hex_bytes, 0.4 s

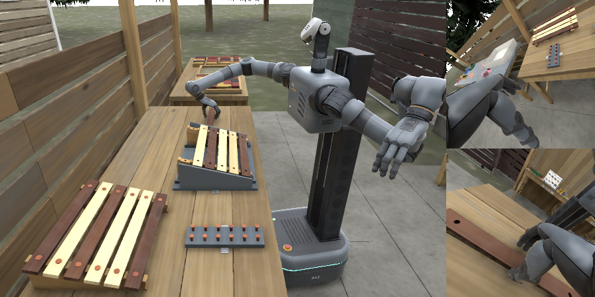R -84 683 1737, 1 100 8, 100 0 -3, 50, tips 17 14 124, 26 79 124, 6 80 125, -16 80 121. L 473 438 731, 0 100 1, 77 -1 63, 96, tips 17 13 122, 29 -106 123, 6 -107 125, -18 -107 121. Base. Camera 702, 0 47 88, 100 1 0

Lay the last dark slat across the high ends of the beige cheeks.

7F78008AE80080080094280684C7FA8007CE7FD8007EB8008017C1800800800800800800800000800800800800800800800800800800800800800800800
